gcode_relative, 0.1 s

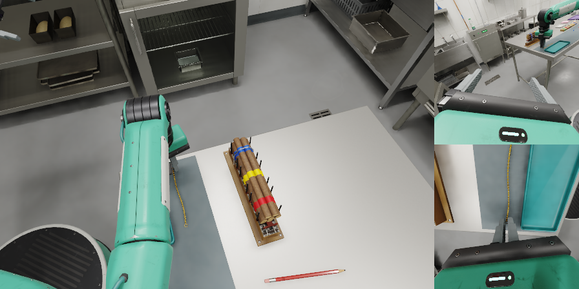R 459 -498 892, 0 -7 -100, -78 62 -5, 7. L 648 28 1076, 20 -95 -25, -91 -8 -41, 110. Camera 199 -746 1518, 49 22 -84, 38 -93 -3

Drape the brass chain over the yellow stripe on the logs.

T1 G91 G1 X-6.3 Y-5.6 Z10.3 A-3.0 B0.1 C4.6 S0.0
